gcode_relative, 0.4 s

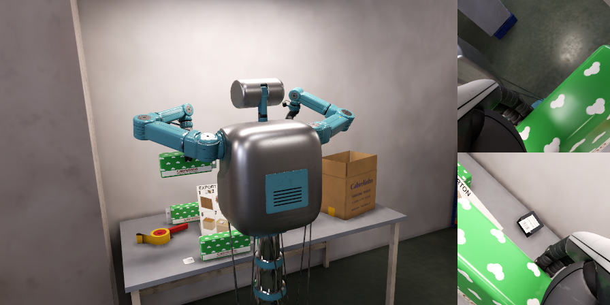R 391 -351 1332, -34 0 -94, 94 -2 -34, 54, tips 16 12 124, 21 81 125, 4 82 125. L 377 259 1282, 34 -1 -94, 94 -3 34, 54, tips 16 -12 124, 21 -80 126, 4 -81 126. Base. Camera -1115 553 1607, 92 -32 -21, -34 -94 -5

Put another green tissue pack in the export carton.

T1 G91 G1 X0.0 Y0.0 Z0.0 A0.0 B0.0 C0.0 S39.1
T1 M100 (thumb) -1.1 0.0 0.1
T2 G91 G1 X0.0 Y0.0 Z0.0 A0.0 B0.0 C0.0 S38.9
M100 (base) 5.5 -105.0 -2.6
